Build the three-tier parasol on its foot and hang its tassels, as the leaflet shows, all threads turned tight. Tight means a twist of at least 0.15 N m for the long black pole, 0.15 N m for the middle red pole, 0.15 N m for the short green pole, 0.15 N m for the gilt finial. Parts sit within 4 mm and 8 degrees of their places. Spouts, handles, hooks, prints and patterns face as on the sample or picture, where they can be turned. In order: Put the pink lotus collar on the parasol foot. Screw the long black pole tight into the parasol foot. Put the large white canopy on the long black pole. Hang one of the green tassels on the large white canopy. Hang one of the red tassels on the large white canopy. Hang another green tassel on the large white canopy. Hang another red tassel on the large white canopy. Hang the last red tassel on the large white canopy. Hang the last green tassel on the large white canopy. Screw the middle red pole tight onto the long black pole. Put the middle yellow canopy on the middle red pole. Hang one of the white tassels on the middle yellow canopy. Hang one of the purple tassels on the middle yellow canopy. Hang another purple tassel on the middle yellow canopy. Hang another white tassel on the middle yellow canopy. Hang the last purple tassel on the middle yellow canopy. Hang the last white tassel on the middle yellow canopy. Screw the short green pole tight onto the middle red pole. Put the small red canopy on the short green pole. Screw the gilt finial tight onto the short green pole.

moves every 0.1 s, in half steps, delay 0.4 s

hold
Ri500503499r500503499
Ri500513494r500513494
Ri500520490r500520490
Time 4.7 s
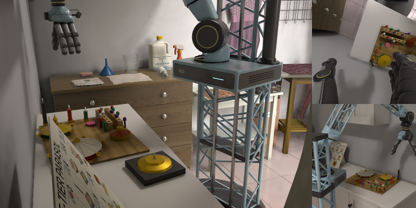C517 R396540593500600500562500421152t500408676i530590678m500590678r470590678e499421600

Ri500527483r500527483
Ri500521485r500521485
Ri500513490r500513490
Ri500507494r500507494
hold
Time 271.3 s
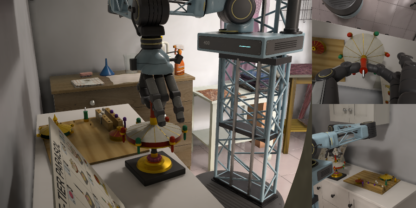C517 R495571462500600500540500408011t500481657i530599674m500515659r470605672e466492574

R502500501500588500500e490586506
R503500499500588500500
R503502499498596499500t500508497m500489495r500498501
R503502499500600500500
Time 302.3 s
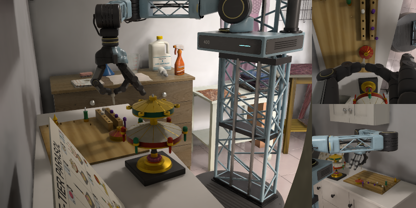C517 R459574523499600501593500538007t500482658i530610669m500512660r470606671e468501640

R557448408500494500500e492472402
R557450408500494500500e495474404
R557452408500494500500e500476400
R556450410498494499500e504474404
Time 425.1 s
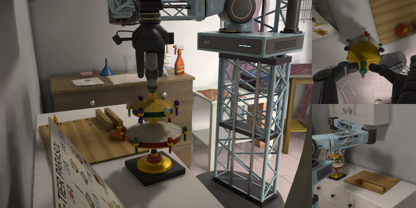C517 R495555463500600500495500600025t500475658i530624657m500523660r470625657e465502574

hold
R500498500500504500500t500504500m500495500
Rt500498500m500495500
R500500500500504500500t500498500m500495500
Rt500501499m500499499
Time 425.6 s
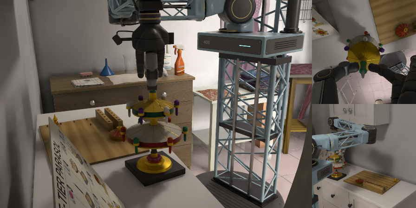C517 R495555463500600500496500600018t500478658i530624657m500519660r470625657e465502574

R500504500500502500500t500504498i500496504m500496497r500496504
R500506500500518500500t500505498i500493506m500494496r500493506e498504499
R502506501500544500500t500503499i500493506m500496498r500493506e499504502
R503504499500566500500t500503499i500492506m500495498r500492506e500504500
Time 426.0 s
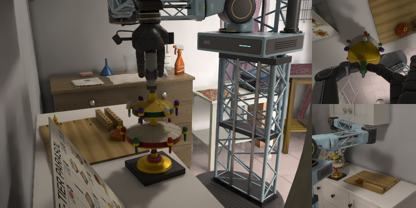C517 R495555463500600500498500600015t500478658i530624657m500515660r470625657e465502574

R503502499500578500500t500504499i500492506m500494498r500492506e498502499
R503502499500584500500t500505498i500492506m500493497r500492506e500500496
R502502496500584500500t500505498i500492505m500491497r500492505e500500496
R502502496500584500500t500505498i500492505m500490496r500492505
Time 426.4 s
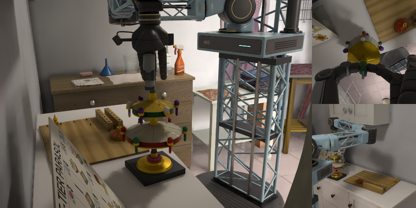C517 R494555463500600500512500599012t500480657i530619662m500515658r470619662e465502574

R502502496500584500500t500506497i500493504m500488495r500492505e500500496
R500502496501584498500i500493504r500492504
R500502496501584498500r500495503e501504494
R499502493502584501500i500496502m500489495r500496502
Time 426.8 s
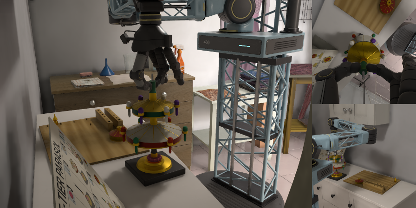C517 R495555463500600500564501577011t500481657i530609669m500515659r470609669e465502574

R499502493502584501500i500497501r500496501e501500494
R498502492500584500500i500497501r500498501
R497504494500586500500i500497501r500497501e501504494
R497502494500586500500i500497501
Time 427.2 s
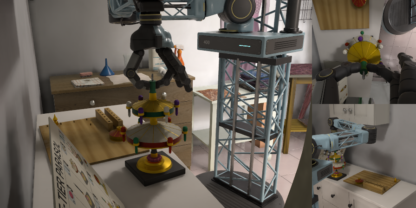C517 R495555464500600500596500528011t500481657i530601674m500515659r470600674e465502574

R497504494501584498500e502500492
R494502494501584498500e502496492
R494502494503584499500e502498492
R494502494502584501500e500500496
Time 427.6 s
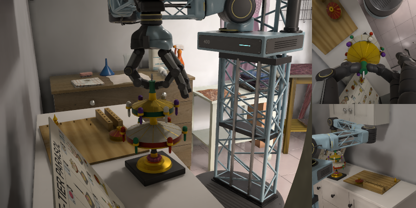C517 R495555463500600500595500470011t500481657i530597675m500515659r470597676e466501574

R495504497500584500500
R495504497500584500500e500500500
R494504499501584498500
R492504498501586498500e500500500
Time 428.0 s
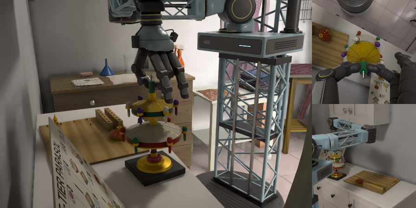C517 R495555463500600500562500421011t500481657i530595676m500515659r470595676e466501573

R489502499501586498500e500500500
R492504502501584498500e500504500
R492504502500584500500
R492504502500584500500e498498508
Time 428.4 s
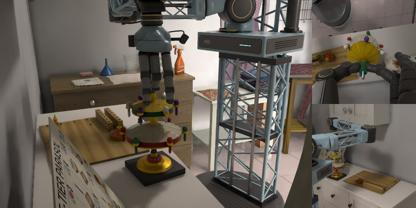C517 R496556462500600500508500400011t500480657i530595676m500514658r470595676e466500573

R489502503501584498500
R489502503501584498500e498504508
R492502502500586500500e499500506
R494504503500586500500e499500506
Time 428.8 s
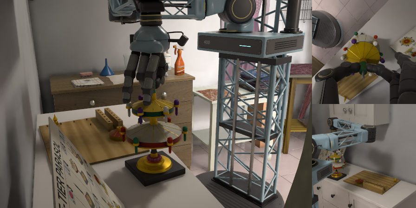C517 R496556462500600500450500413011t500480657i530595676m500514658r470595676e466499573

R495502502499584497500e498500508
R496502500499584497500e499500502
R496504498500584500500
R496504498500586500500e501494498
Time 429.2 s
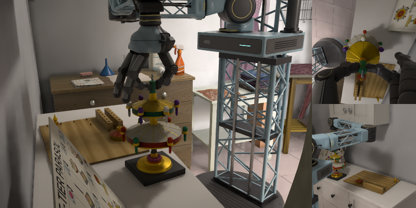C517 R495556463500600500407500463011t500479657i530595676m500513658r470595676e466499574

R496502498501586498500e501498498
R496502500501568498500
R497500501500536500500t500508496m500492497
R499502502500510500500
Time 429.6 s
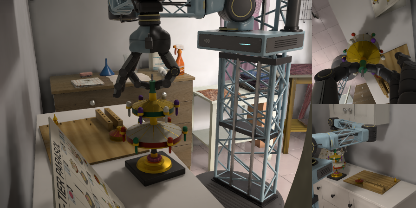C517 R495556463500600499401500514011t500479657i530595676m500513658r470595676e465498575

Rt500507497m500493498e499510502
Rt500508496m500492497
hold
R498500504t500506497m500494498
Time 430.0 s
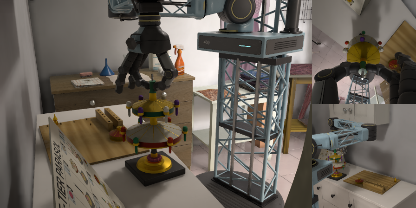C517 R494556463500600500417500556011t500479657i530595676m500513658r470595676e465497575

R499496502500500500500t500502499m500498499
R499492502t500499500m500501500
R499492502500498500500
R499494502500488500500
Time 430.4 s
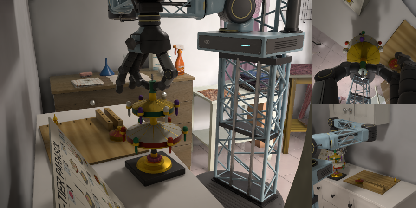C517 R494556463500600500417500556011t500479657i530595676m500513658r470595676e465498574

R497498501500462500500t500499499m500501499e500502500
R498498499500436500500t500497499m500503500e500506500
R500500500500420500500t500495500i500510495m500507501r500510495e500506500
R500498500500414500500i500519489m500507501r500517491e499508502
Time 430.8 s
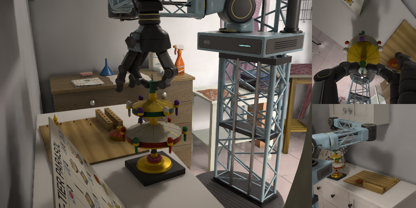C517 R494555463500600500417500556015t500477658i530595676m500515659r470595676e465497574

R500498500500412500500t500498500i500520488m500505501r500517490
R501500498500412500500t500501500i500518488r500516489e500504500
R501502498500412500500t500502500r500514490e500508500
R501500498500412500500i500507494r500510492e500510500
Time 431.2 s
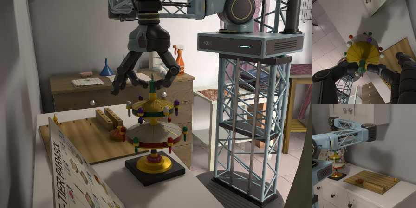C517 R494555463500600500401500514023t500473658i530600674m500519659r470600674e465497574

R501498498500412500500t500502500i500504496r500506495e499504497
R503500499500412500500e501506498
R501500498499412502500e500502500
R502504501500412500500e500506500
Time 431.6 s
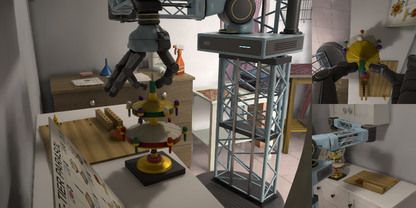C517 R494555462501600500412501453026t500473658i530621660m500522659r470621661e466499574

R501496498500412500500e500500500
R502500501500412500500e499506497
R502502501500412500500e500506500
R502500501500412500500e500500500
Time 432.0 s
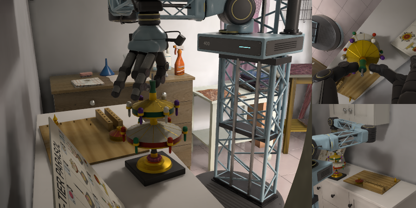C517 R494555462500600500456500410024t500475658i530624657m500522659r470625657e466500573

R502502501500414500500e500504500
R501496498499414502500e499504502
R502500501499412502500e500506500
R502500501500412500500e500504500
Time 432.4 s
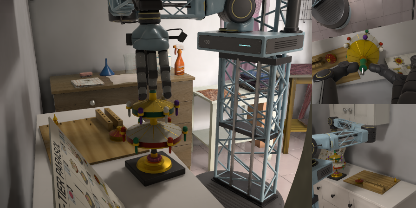C517 R495555462500600500517500401024t500475658i530624657m500522659r470625657e466500573

R501500503500412500500e500504500
R502498501500412500500
R501500503500412500500e500500500
R500500500499412502500e500502500
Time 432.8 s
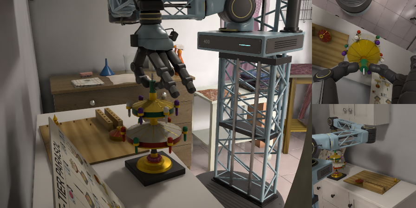C517 R495555462500600500571500430024t500475658i530624657m500522659r470625657e466501573

R499500502499412502500e500506500
R499498502500418500500
R499500502500448500500e498504499
R500500500500480500500
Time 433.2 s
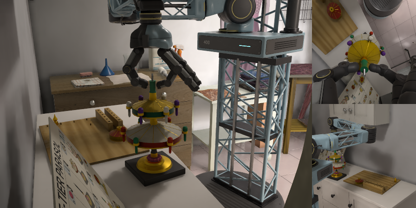C517 R495555463500600500599500484024t500475658i530624657m500522659r470625657e466501573

hold
hold
hold
R502500501t500503500m500497500
